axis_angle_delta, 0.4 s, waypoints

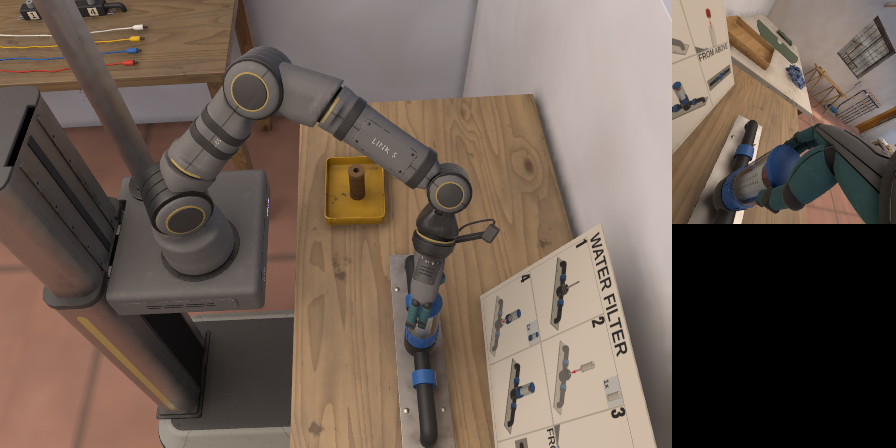R 464 -170 175, 2 0 -100, -44 -90 -1, 46, tips 13 8 105, 18 67 106, 3 67 105. Base. Camera 364 -583 1053, -4 55 -83, 100 -2 -6

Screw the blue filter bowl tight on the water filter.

position: 0.0 0.0 0.0; rotation: 0.01 0.01 -1.00 55.5; gripper: 3.1; thumb: 0.1 1.6 -0.2; index: 0.0 -1.1 -0.2; middle: 0.0 -0.6 -0.1
base: 0.0 0.0 0.0
